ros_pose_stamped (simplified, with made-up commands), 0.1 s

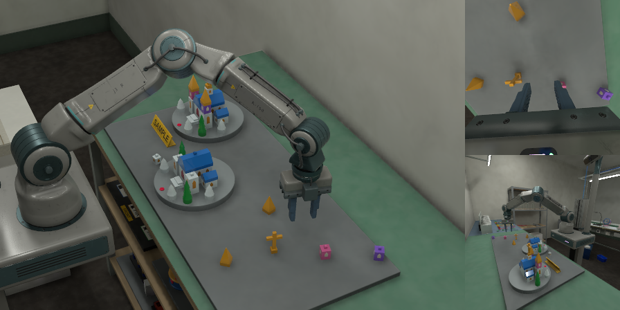R 594 -276 940, -1 0 -100, 97 -24 -1, 41. Base. Camera -89 -1307 2052, 35 71 -61, 90 -44 0
pose: {position: {x: 0.5943, y: -0.2762, z: 0.9396}, orientation: {x: -0.786, y: -0.618, z: 0.003, w: 0.004}}
gripper: {position: 0.0411}
base: {forward: 0.0000, left: 0.0000, turn_left: 0.000}

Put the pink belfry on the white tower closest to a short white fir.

pose: {position: {x: 0.6171, y: -0.3164, z: 0.9271}, orientation: {x: -0.797, y: -0.604, z: 0.001, w: 0.000}}
